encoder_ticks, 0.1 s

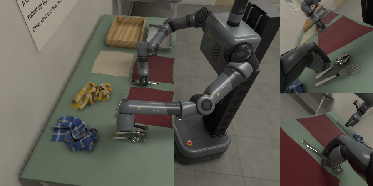R joints 29 53 -42 119 74 -62 -24, 484 -87 18, 0 0 -100, 21 98 0, 22, tips 17 27 123, 25 66 125, 6 66 125, -13 40 67. L joints 54 36 -21 51 83 -101 -89, 643 270 54, 1 0 -100, 22 98 0, 0, tips 17 -40 123, 24 -51 125, 6 -52 124, -13 -41 61. Torso joints 607. Base. Camera 729 864 963, -15 -66 -73, -98 21 1
2378,2655,1571,3400,2885,1340,1775,22,17,27,123,25,66,125,6,66,125,-13,40,67,2667,2457,1809,2631,2998,903,1034,0,17,-40,123,24,-51,125,6,-52,124,-13,-41,61,607,0,0,2048

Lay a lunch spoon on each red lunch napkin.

2378,2655,1571,3400,2885,1340,1775,22,17,27,123,25,65,125,6,66,125,-13,40,66,2667,2457,1809,2631,2998,903,1034,0,18,-42,122,24,-50,124,6,-52,123,-13,-41,60,607,0,0,2048
